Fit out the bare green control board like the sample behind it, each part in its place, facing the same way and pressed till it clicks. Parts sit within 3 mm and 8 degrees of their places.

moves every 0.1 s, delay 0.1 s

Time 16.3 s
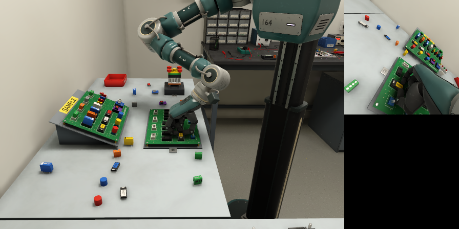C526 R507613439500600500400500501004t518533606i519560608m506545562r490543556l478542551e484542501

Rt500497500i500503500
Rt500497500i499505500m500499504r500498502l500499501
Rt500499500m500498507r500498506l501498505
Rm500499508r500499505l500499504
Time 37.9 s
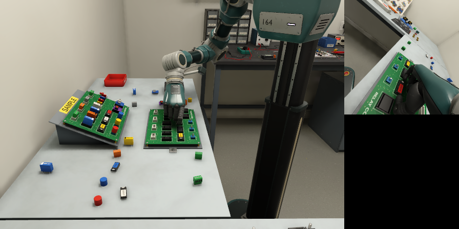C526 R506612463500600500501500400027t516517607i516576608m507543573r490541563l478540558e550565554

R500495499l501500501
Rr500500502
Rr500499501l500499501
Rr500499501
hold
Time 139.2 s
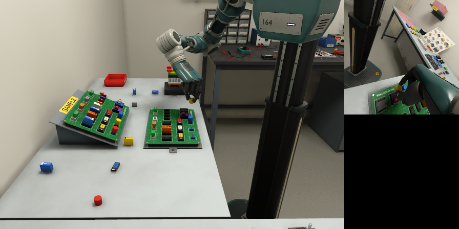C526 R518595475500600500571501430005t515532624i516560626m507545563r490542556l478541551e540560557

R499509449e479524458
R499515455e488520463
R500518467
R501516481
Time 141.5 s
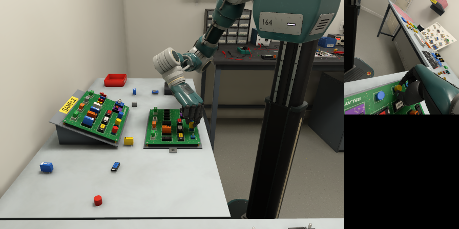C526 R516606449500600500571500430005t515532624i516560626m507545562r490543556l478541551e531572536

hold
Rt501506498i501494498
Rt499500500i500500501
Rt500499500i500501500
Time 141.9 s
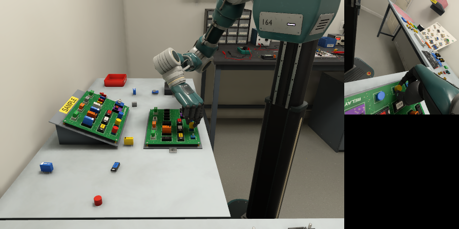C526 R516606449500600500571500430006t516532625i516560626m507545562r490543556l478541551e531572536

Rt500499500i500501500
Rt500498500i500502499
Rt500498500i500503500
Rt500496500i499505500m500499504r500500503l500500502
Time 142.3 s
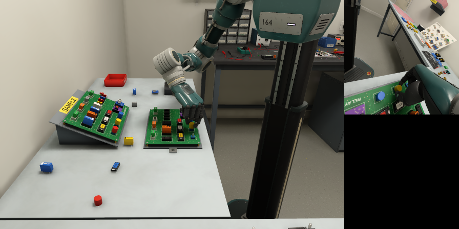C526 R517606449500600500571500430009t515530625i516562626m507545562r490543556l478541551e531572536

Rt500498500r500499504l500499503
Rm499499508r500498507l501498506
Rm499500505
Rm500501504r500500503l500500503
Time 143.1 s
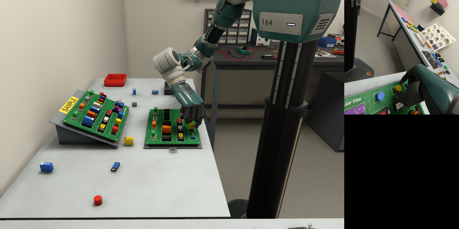C526 R517606449500600500571500430014t515527625i515568626m506544572r490541565l478539559e531572536

R501491500m500500502
R501493500
hold
hold
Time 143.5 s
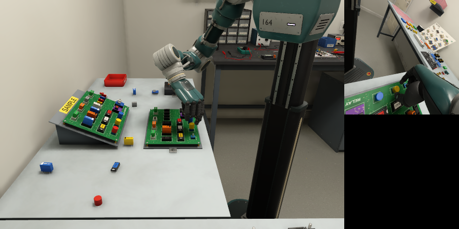C526 R516603450500600500571500430014t515527625i515568626m506544574r490541566l479539559e530572536

hold
Rt500506500i501492500
hold
Rt500506499i501492499
Rt500505500i501492500
Rt500504500i501494500
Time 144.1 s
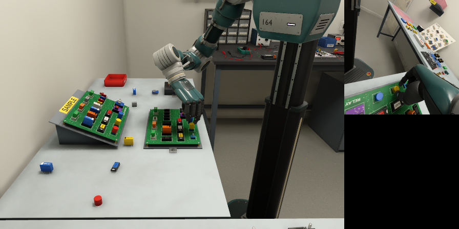C526 R516603450500600500571500430004t515533625i516560626m506544574r490541566l479539559e530572536

Rt500504500i501493499
Rt500505500
Rt500505500
R502500499t500505500
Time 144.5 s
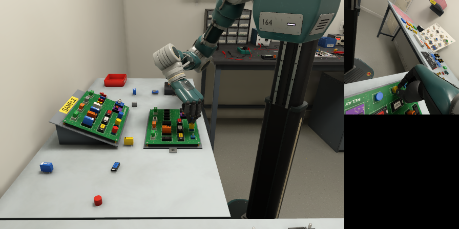C526 R516603450500600500571500430000t515538625i517552625m506544574r490541566l479539559e530572536

R502503499t500505498i500495499
R502506499t501506498i501493498m500500497r500500497l500500497
R502508500t500504498i501494498
R502508500m500500497r500500497
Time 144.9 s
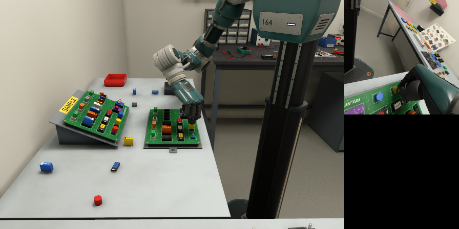C526 R517604449500600500571500430000t515540625i517551626m506544573r490541565l479539559e530572536

R502511501t501509497i501492497m500500498
R501514501t502510497
R501515501t502511497i502490497
R501516500t502512496i502489496m500500499l500501499
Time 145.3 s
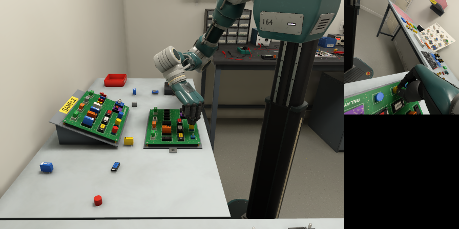C526 R517605449499600499571500430000t514539624i517551625m506544570r490541562l479539556e530572536

Rt502513496i502488496r500501499
R502513501t502514495i502487495m500500499
R502508501t503515495i503486494m500500499r500500499l500500499e505503500
R501504500t503516495i503485494m500500499r500500499
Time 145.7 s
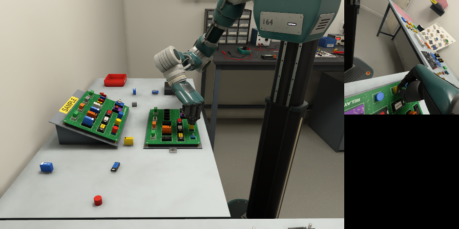C526 R517605449499600499571500430000t514539624i517551625m506544569r490541561l478540556e530572536

R502501501t502517494i501483493m500500498r500500498
R503500502t501519493i497484493l501500499
Rt502520492i495484492
Rt505520492i498482491m500500499r500501499l500501499
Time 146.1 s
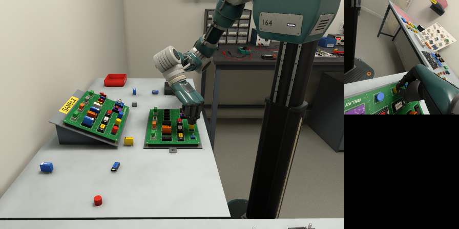C526 R517605450500600500571500430000t511540624i521550625m506544567r490541560l479540554e531573535

Rt507521491i501480490
Rt507523491i501478490m500500499l500500499
R498497497t508520492i502481491
R497493498t506508497i500495497m500500503r500500502l501499502
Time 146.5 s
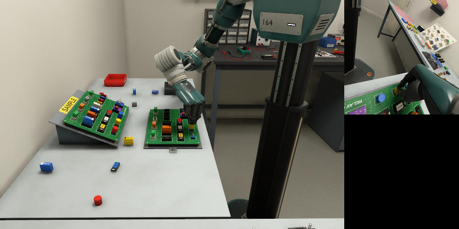C526 R517604450500600500571500430000t510540624i518546624m507544566r490542559l478541553e531573536

R495488503500501501500t506492500i498515501m500500506l500499504
R490485511500503501500t506486501i498519501m500500506r500497504l500499503
R482487521500506500500t504488501m500500505r500498504
R473493530500508500500r500499505l500500502e503486523
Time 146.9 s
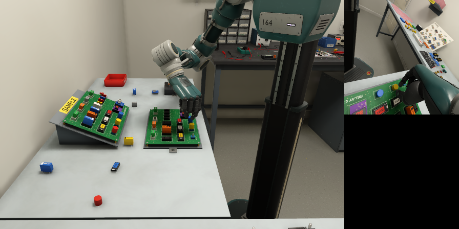C526 R514599452499600500569500428006t515531624i516561625m507544572r490540562l478539557e529571537

R466497536500510500500r500500502e506485525
R463499538500511500500r500500502e507486524
R463500539500511500500l501500501e506486522
R463501539501511500500l501500501e505487518
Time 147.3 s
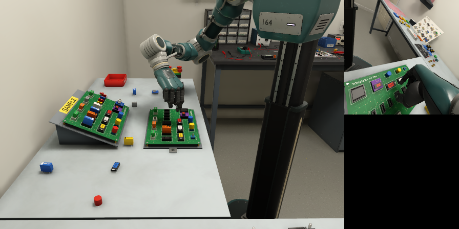C526 R499598467500600499558499419012t515528624i515566625m507544574r490540566l478540558e531565547

R463500539501511500500e503488515
R462500538501511501500e502490512
R462500538501511501500e500492509
R463500539500511500500
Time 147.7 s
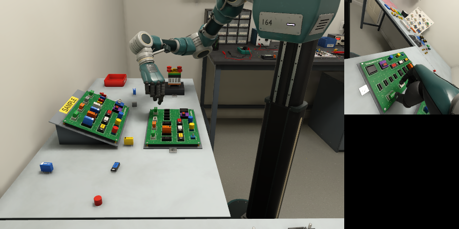C526 R484598483499600499545500411012t515527624i515566625m507544574r490540567l479539559e533561553

R463501539500511500500
R463504538501511501500
R465510535501510501500
R470516531501509501500
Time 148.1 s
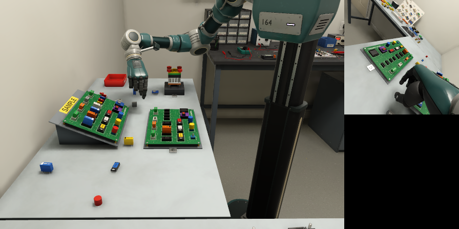C526 R468599499500600500530500405012t515527624i515566625m507544574r490540567l479539559e531558555

R478518523501506501500
R488516514501504500500
R495511506
hold
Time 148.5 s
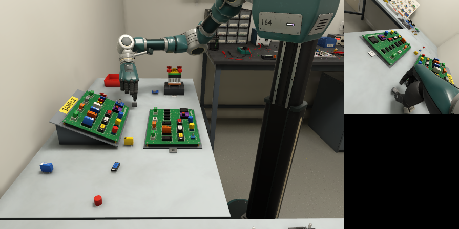C526 R460606508500600500522500402012t515527624i515566625m507544574r490540567l479539559e529557555

R501501499500500501500
hold
hold
R502503500
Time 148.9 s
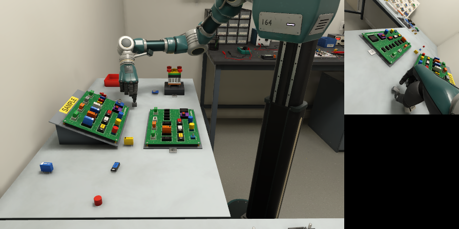C526 R459607508499600500522500402012t515527624i515566625m507544574r490540567l479539559e529558554

R502507500
R502510500
R501509499
R501507499
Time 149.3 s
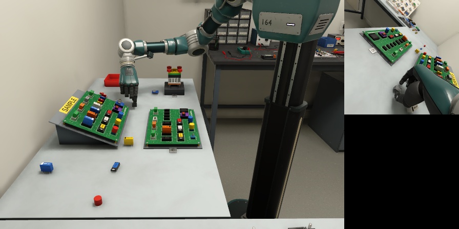C526 R460610508499600500522500402012t515527624i515566625m507544574r490540567l479539559e529558554

R501505499
hold
hold
hold
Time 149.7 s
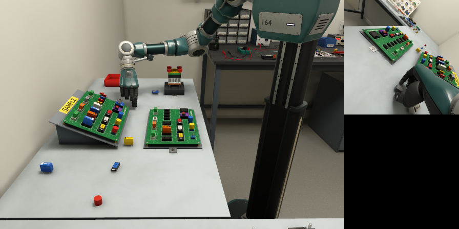C526 R459612508499600500522500402012t515527624i515566625m507544574r490540567l479539559e529559553

Rt500505500i500497500
hold
Ri500497500
Rt500504500i500497500
Rt500504500i500497500
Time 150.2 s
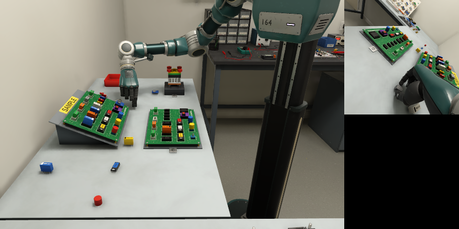C526 R459612508499600500522500402006t515532624i516563625m507544574r490540567l479539559e529559553

Rt500504500i500496500
Rt499504500i500496500
Rt500501500i500499500
Rt501506498i501495498m500500499r500501498
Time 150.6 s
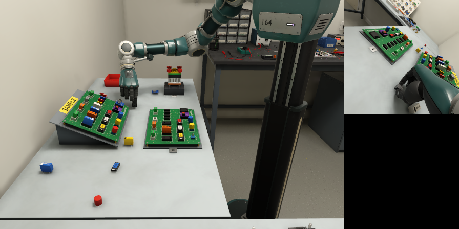C526 R459612508499600500522500402001t515535625i516560626m507544574r490540567l479539559e529559553

Rt501511496i502490496m500500497r500500497l500500497
Rt501514495i502487495
Ri502488496m500500497r500500497
R502496500i502488496m500500497r500500497l501501498
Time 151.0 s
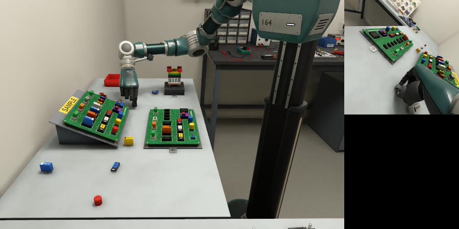C526 R459612508499600500522500402000t515537624i516559625m507544571r491540564l479540557e529559553

R502491500m500500497r500500497l501501498
R502484499500502500500m500500497r500500497l500500498
R503477496500504500500m500500497r500500497l500500498
R506474491500511500500
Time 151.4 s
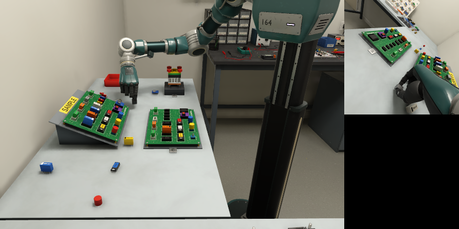C526 R460608508499600500520500402000t515537624i516559625m507544568r491540560l479540554e529558554

R510475485500519500500m500500497r499501498l500501498
R515482479500527500500
R517490474500533500500
R519497472500536500500t502513496m500501498r500501499l500501499e538521489
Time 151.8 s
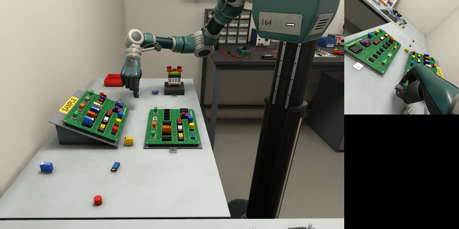C526 R464599501499600500491500400000t515537624i516559625m507544564r490541558l479541552e536560555

R519500471500537500500e538523483
R518500471500537500500e536524477
R518500471500537500500r500501499e534525470
R518499471500537500500e532527462
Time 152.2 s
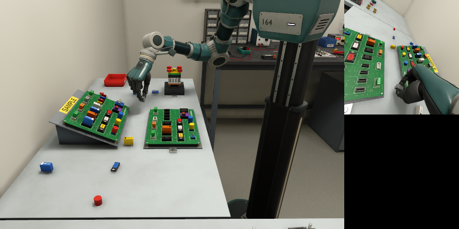C526 R471599490499600500442500418000t516537624i516559625m507545563r490541557l478542551e552569549

R518500471500537500500e531527454
R517500471500537500500e526522455
R517500472501537500500e516514465
R516504474501534500500e508509476
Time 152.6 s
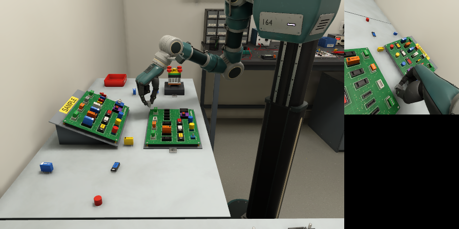C526 R478599478500600500409500458000t516537624i516559625m507545563r490542556l478542551e564579532

R514510477501531500500e503507482
R511514483500524501500e502504487
R507514489500514501500e502502495
R504510495501506500500e501500499
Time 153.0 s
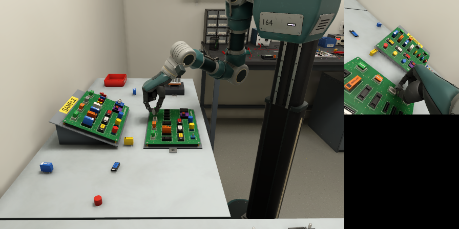C526 R483603469499600500400499496000t516537624i516559625m507545563r490542556l478542551e567582523

R502505499e499499501
Re500500501
R501500500500500500500
hold
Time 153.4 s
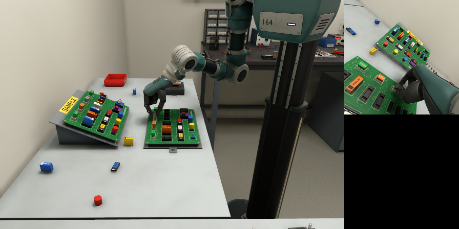C526 R484605469499600501400499499000t516537624i516559625m507545563r490542556l478542551e567582523

R501500499e499499503
R502501499e497498507
R503502500500501500500e495497510
R502503500e494497511
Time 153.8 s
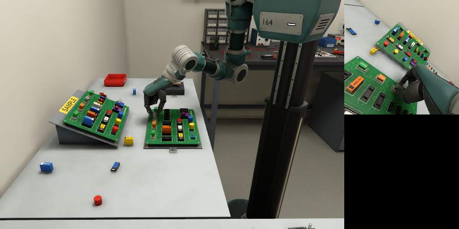C526 R484605468499600501400499499000t516537624i516559625m507545563r490542556l478542551e567582524

R501504500e495498509
R501504499
R501503500
hold
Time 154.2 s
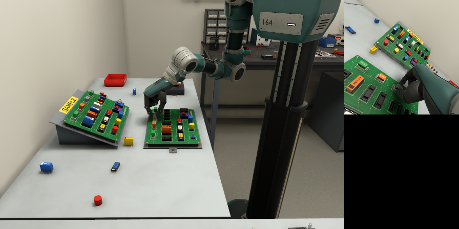C526 R484607468499600501400499500000t516537624i516559625m507545563r490542556l478542551e565581527

hold
hold
R501503499t503524489i504476489m500499501r500501501l500499501
R501507499t506539477i508462477
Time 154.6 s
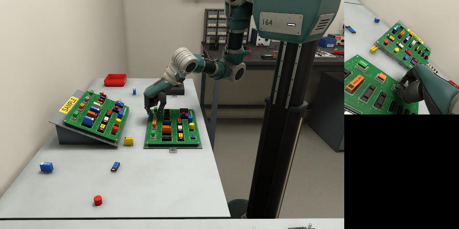C526 R484607469499600501400499500000t516537624i516559625m507545563r490542556l478542551e565581527

R501510499t507545470i509457470
R501512499i509457470r500500499l500500499
R500514500m500501499
R500516500
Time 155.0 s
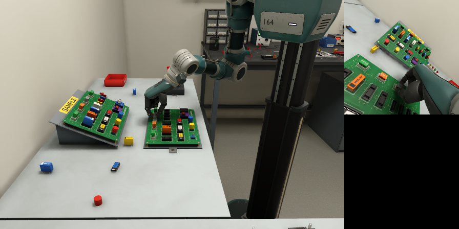C526 R485608468498600500400498500000t515540623i516560624m507544564r490543557l478541551e566581527

hold
R499514500
R498509500
R498503500
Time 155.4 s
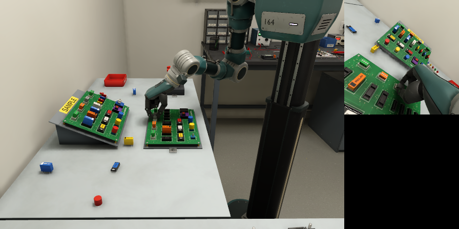C526 R485609468498600500400498500000t515540623i516560624m507545563r490542556l478541551e566581527

R499499500
R499496500
R499496500
hold
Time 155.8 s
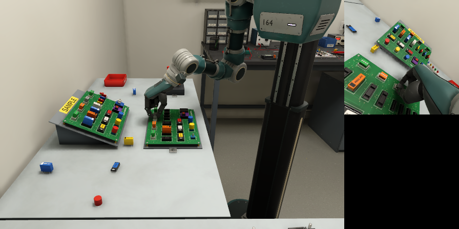C526 R485608468500600500400500499000t515540623i516560624m507545563r490542556l478541551e566582527

hold
Re490497509
Re478492521
Re469488529
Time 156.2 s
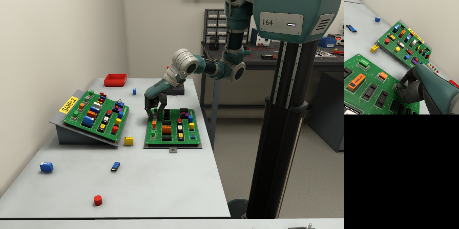C526 R485608468500600501400500500000t515540623i516560624m507545563r490542556l478541551e565581528

Re465486530
Re463484528
Re462482526
Re462480523
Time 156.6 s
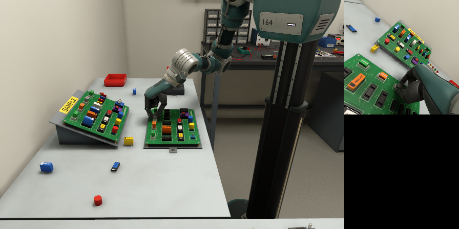C526 R485608468499600501400499499000t515540623i516560624m507545563r490542556l478541551e552576539

Re462478520
Re463477518
Re472482512
hold
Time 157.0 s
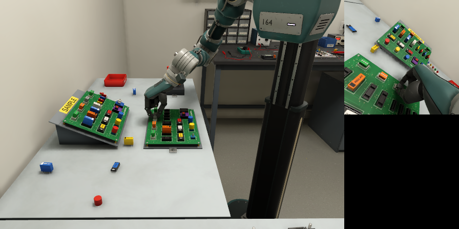C526 R485608468499600501400499499000t515540623i516560624m507545563r490542556l478541551e538568547

hold
R499497500t506539476i509459474
R499498500t502520492i503479492
R499497500t500499500i500501500
R500496500
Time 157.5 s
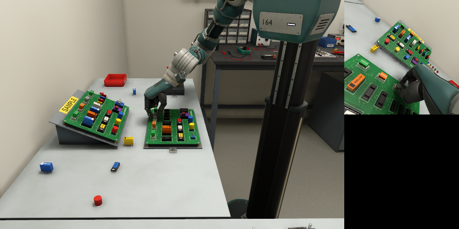C526 R484608468499600500400499499000t515538624i516559624m507545563r490542556l478541551e535566548

R500492500t500500499i500502500
R500487501t500500499i500502500
R499482504500497500500t500498499i500504500
R497480510500493500500t500487501i500510501m500499505r500500503l500500503
